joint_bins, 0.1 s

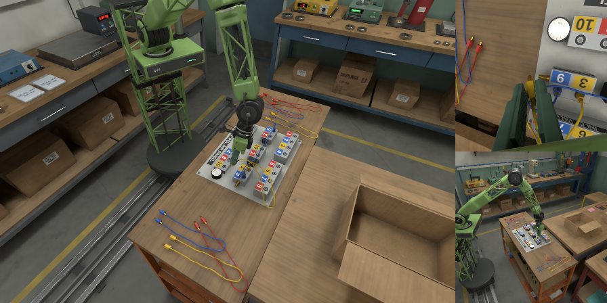R joints -2 52 104 -43 29 -8, 867 -49 149, 3 -33 -94, -75 62 -24, 13. Torso joints 816. Base. Camera 1379 -407 883, -57 37 -73, 55 83 0

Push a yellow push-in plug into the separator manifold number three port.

124 126 133 129 112 135 1 128 128 128 128
